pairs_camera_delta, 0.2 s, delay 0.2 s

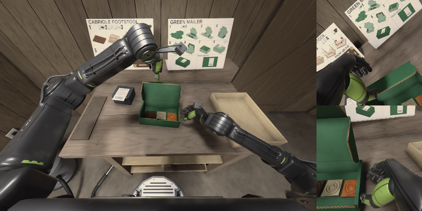R 144 51 588, -57 32 76, 41 -69 60, 40, tips 15 19 125, 21 74 125, 4 74 125, -12 75 121, -28 77 109. L 1 -145 491, 7 53 84, -13 84 -52, 44, tips 15 -18 124, 21 -76 125, 4 -76 125, -12 -77 122, -27 -79 109. Base. Head 0 49. Camera 1409, 0 -66 -75

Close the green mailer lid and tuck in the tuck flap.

R: position x=+0 y=+0 z=+1 rotation rx=+0.1 ry=+0.1 rz=+0.0 grip=+1 thumb thumb_x=+0 thumb_y=-1 thumb_z=+0 middle middle_x=+0 middle_y=+1 middle_z=+0 ring ring_x=+0 ring_y=+0 ring_z=+0 little little_x=+0 little_y=+0 little_z=+0 | L: position x=+1 y=-1 z=+5 rotation rx=-2.4 ry=-4.9 rz=-0.8 grip=+1 thumb thumb_x=+0 thumb_y=+1 thumb_z=+0 index index_x=+0 index_y=+1 index_z=+0 middle middle_x=+0 middle_y=+0 middle_z=+0 ring ring_x=+0 ring_y=+0 ring_z=+0 little little_x=+0 little_y=-1 little_z=+0 | base forward=+0 left=+0 turn_left=+0.0 | head pan=+0.1 tilt=-0.1
